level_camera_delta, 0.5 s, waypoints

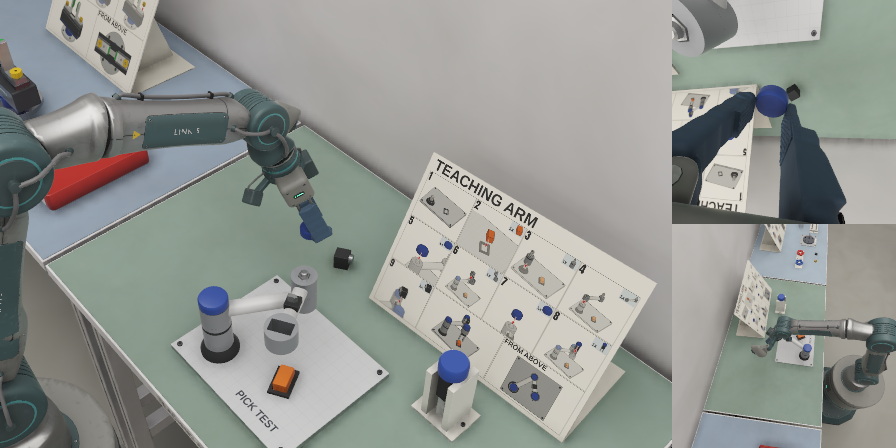R -39 956 984, 32 94 13, -36 -1 93, 36. Base. Camera 1134, 0 70 71, 100 0 0

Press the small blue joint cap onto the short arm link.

R492474407499496501464
